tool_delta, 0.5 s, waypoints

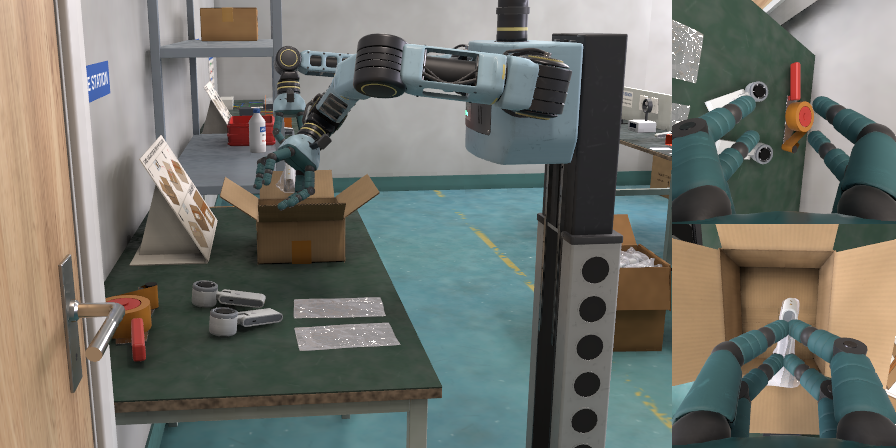R -117 308 2018, 4 95 -30, -99 0 -11, 0, tips 19 -2 130, 19 10 131, -19 6 132, -19 -7 133. L -120 322 1521, -47 63 -62, -69 -70 -18, 49, tips 18 32 131, 19 -33 131, -19 -32 131, -19 32 131. Base. Camera 1328, 0 25 97, 100 1 0

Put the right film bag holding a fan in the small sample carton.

R442523579499486503500t500512494i500479489m500478488r500524486 L471494512543493439501t500500500i500500500m500500500r500500500 B500500500
